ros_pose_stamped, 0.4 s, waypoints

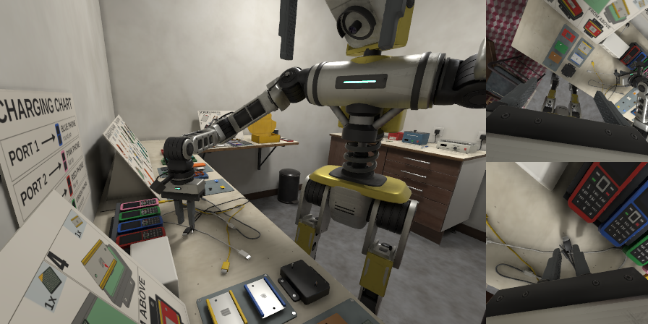R 437 -308 44, -3 4 -100, 49 -87 -4, 23. L 449 57 447, 0 0 -100, 0 -100 0, 110. Base. Camera 736 181 380, -71 -65 -28, -68 73 2
right_pose: {position: {x: 0.4374, y: -0.3079, z: 0.0436}, orientation: {x: -0.967, y: -0.254, z: 0.008, w: 0.021}}
right_gripper: {position: 0.0228}
left_pose: {position: {x: 0.4491, y: 0.0572, z: 0.4471}, orientation: {x: 1.000, y: 0.000, z: 0.000, w: 0.000}}
left_gripper: {position: 0.1100}
base: {forward: 0.0000, left: 0.0000, turn_left: 0.000}

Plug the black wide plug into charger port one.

right_pose: {position: {x: 0.4376, y: -0.3088, z: 0.0163}, orientation: {x: -0.963, y: -0.262, z: 0.018, w: 0.060}}
left_pose: {position: {x: 0.4493, y: 0.0572, z: 0.4469}, orientation: {x: 1.000, y: 0.000, z: 0.000, w: 0.000}}
base: {forward: 0.0002, left: -0.0001, turn_left: 0.000}
